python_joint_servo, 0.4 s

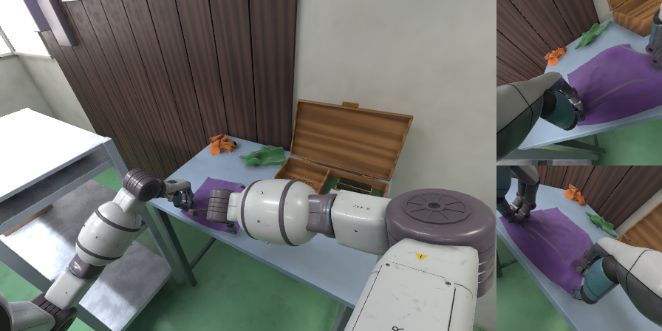R joints 112 16 -112 106 -139 64 -92, 650 159 871, 1 -2 -100, 93 36 0, 33, tips 22 31 153, 30 85 155, 6 85 154. L joints 27 29 6 122 21 -89 20, 623 387 870, 1 -1 -100, -98 -21 -1, 0, tips 24 -53 151, 32 -70 155, 6 -63 152. Torso joints 476. Base. Camera 239 -205 1554, 65 45 -61, 52 -85 -8
right.servo_j([1.948, 0.277, -1.948, 1.857, -2.417, 1.110, -1.612])
right.gripper.move(0.033)
right.move_thumb(0.022, 0.031, 0.153)
right.move_index(0.030, 0.085, 0.155)
right.move_middle(0.006, 0.085, 0.154)
left.servo_j([0.476, 0.504, 0.107, 2.125, 0.361, -1.550, 0.352])
left.gripper.move(0.000)
left.move_thumb(0.024, -0.053, 0.151)
left.move_index(0.032, -0.070, 0.155)
left.move_middle(0.006, -0.063, 0.152)
torso.move(0.476)
base.move(0.000, 0.000, 0.000)

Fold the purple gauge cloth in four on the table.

right.servo_j([1.946, 0.276, -1.950, 1.852, -2.412, 1.108, -1.617])
right.gripper.move(0.016)
right.move_thumb(0.022, 0.041, 0.153)
right.move_index(0.030, 0.076, 0.155)
right.move_middle(0.006, 0.076, 0.154)
left.servo_j([0.477, 0.504, 0.104, 2.119, 0.360, -1.550, 0.350])
left.move_thumb(0.026, -0.081, 0.138)
left.move_index(0.029, -0.047, 0.144)
left.move_middle(0.006, -0.057, 0.149)
